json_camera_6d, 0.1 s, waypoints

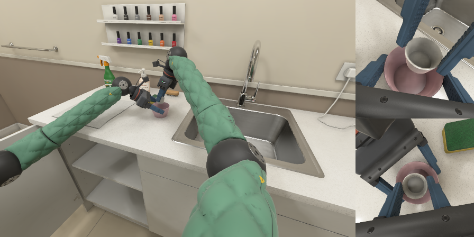R -86 -106 781, -40 72 57, 28 -50 82, 43. L -89 -59 812, 80 42 43, 18 51 -84, 92. Camera 1328, 2 -86 -52
{"right": {"position": [-0.086, -0.106, 0.781], "rotation": [-0.874, -0.485, 0.002, 0.278, -0.497, 0.822], "gripper": 0.043}, "left": {"position": [-0.089, -0.059, 0.812], "rotation": [0.576, -0.749, -0.327, 0.183, 0.508, -0.842], "gripper": 0.092}}

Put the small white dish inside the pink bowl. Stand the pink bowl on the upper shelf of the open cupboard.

{"right": {"position": [-0.085, -0.106, 0.783], "rotation": [-0.873, -0.487, 0.007, 0.283, -0.497, 0.820], "gripper": 0.036}, "left": {"position": [-0.089, -0.059, 0.812], "rotation": [0.577, -0.749, -0.327, 0.184, 0.509, -0.841], "gripper": 0.086}}
